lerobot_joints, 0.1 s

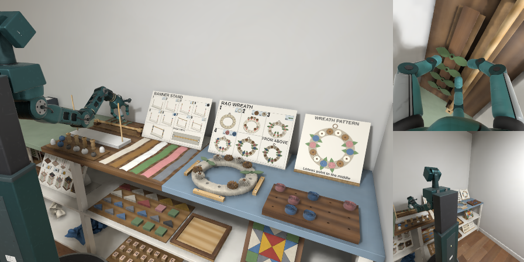R joints -3 56 59 -23 -62 -154, 765 -23 944, 29 -11 -95, -88 36 -31, 52, tips 0 -47 153, 26 15 153, -24 14 153. Torso joints 585. Base. Camera -779 -886 1535, 90 21 -38, 22 -97 0
{"j1.pos": -2.7, "j2.pos": 56.3, "j3.pos": 59.1, "j4.pos": -23.3, "j5.pos": -61.7, "j6.pos": -154.5, "grip.pos": 35, "thumb_x.pos": 0.0, "thumb_y.pos": -46.7, "thumb_z.pos": 152.9, "index_x.pos": 25.6, "index_y.pos": 14.8, "index_z.pos": 152.7, "middle_x.pos": -23.6, "middle_y.pos": 13.6, "middle_z.pos": 152.6, "t1.pos": 585.5, "forward.pos": 0.0, "left.pos": 0.0, "turn_left.pos": 0.0}

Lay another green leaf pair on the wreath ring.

{"j1.pos": -1.8, "j2.pos": 54.7, "j3.pos": 57.9, "j4.pos": -18.8, "j5.pos": -55.6, "j6.pos": -159.9, "grip.pos": 36, "thumb_x.pos": 0.0, "thumb_y.pos": -46.8, "thumb_z.pos": 152.9, "index_x.pos": 25.6, "index_y.pos": 14.8, "index_z.pos": 152.6, "middle_x.pos": -23.6, "middle_y.pos": 13.5, "middle_z.pos": 153.3, "t1.pos": 585.5, "forward.pos": 0.0, "left.pos": 0.0, "turn_left.pos": 0.0}
